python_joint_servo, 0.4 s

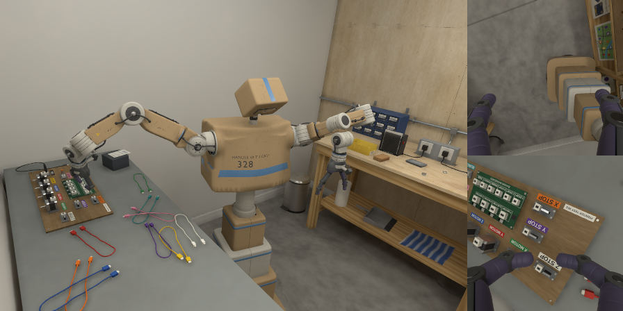R joints 8 125 -79 72 -58 39 15, -92 -746 151, -43 -1 -90, 72 60 -35, 26, tips 0 -22 130, 0 21 131. L joints 130 41 -104 124 -84 31 -98, 314 262 193, 0 0 -100, 0 -100 0, 126, tips 0 75 146, 0 -74 147. Torso joints 533. Base. Camera 1221 -619 814, -85 37 -38, 38 92 6
right.servo_j([0.142, 2.188, -1.384, 1.262, -1.019, 0.688, 0.260])
right.gripper.move(0.026)
right.move_thumb(0.000, -0.022, 0.130)
right.move_index(0.000, 0.021, 0.131)
left.servo_j([2.277, 0.708, -1.817, 2.167, -1.458, 0.550, -1.714])
left.gripper.move(0.126)
left.move_thumb(0.000, 0.075, 0.146)
left.move_index(0.000, -0.074, 0.147)
torso.move(0.533)
base.move(0.000, 0.000, 0.000)

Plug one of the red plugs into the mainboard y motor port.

right.servo_j([0.330, 2.120, -1.250, 1.262, -1.161, 0.517, 0.882])
right.gripper.move(0.025)
